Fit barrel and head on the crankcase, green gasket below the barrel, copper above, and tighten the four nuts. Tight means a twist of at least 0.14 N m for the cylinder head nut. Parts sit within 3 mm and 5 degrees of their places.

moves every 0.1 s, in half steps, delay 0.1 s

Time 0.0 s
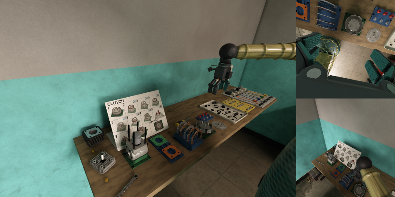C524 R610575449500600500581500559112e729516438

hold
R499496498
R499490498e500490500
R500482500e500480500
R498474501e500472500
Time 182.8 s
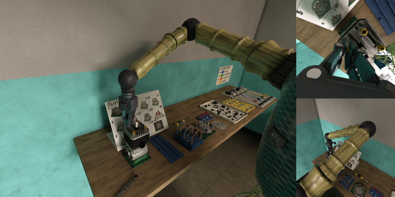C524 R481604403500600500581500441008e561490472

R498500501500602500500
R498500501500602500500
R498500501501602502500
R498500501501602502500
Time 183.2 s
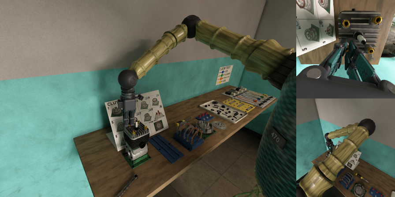C524 R481604403500600500515500401008e561487470

R498500501500602500500e496488493
R498500501500602500500
R498500501501602502500
R498500501501602502500
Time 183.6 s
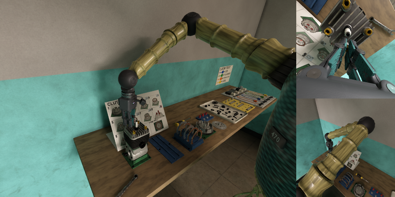C524 R481604403500600500441500419008e560483469

R498500499500602500500
R498500499500602500500
R498500499501602502500e497482488
R498500499500602500500
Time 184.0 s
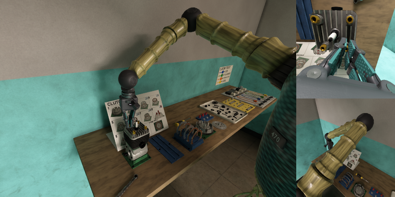C524 R481604403500600500401500485008e558479466

R496500501500602500500
R496500501501592502500
R496500501501570502500
R496500501500542500500
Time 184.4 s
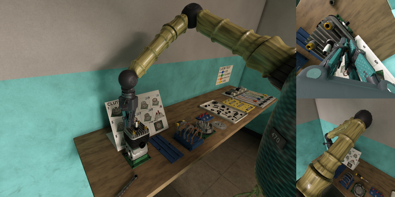C524 R481604403500600500413500549008e557475462

R496500501500518500500
hold
hold
R496500501501500502510
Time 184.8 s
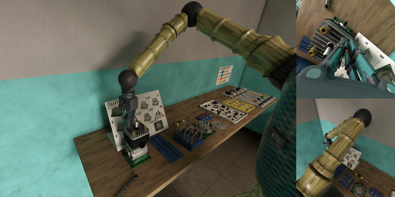C524 R481604403500600500417500556008e557474462

hold
hold
R499498498500498500500
hold
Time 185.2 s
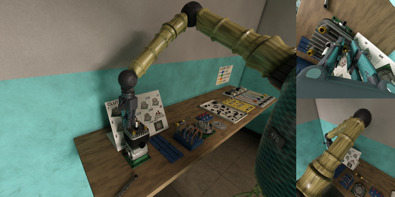C524 R480605403500600500417500556018e557474462

hold
R500498500500480500500
R500496500500440500500
R500494500500412500500
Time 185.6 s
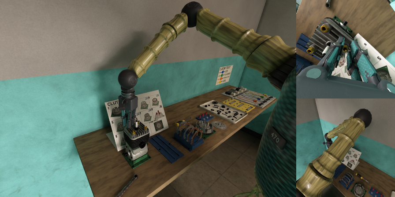C524 R480604403500600500407500537018e558475463

R499492498500402500500
R501492498502400499500
R501496498502400499500e508524519
R499498498500400500500
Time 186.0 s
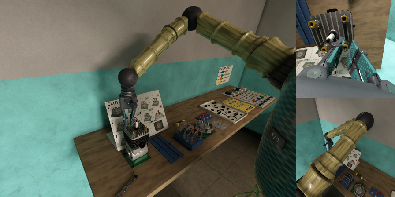C524 R480602403500600501407500463018e559480467

R500500500500400500500
R500500500500400500500
R499500498500400500500
R499500498500400500500
